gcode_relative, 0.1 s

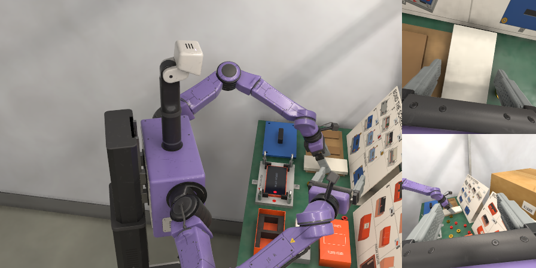R 449 -377 422, 64 76 -7, 76 -63 15, 94. L 664 138 31, 46 -17 -87, -34 -94 0, 94. Base. Camera -98 -1337 1325, 14 79 -59, 98 -18 0

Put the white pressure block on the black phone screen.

G4 P0
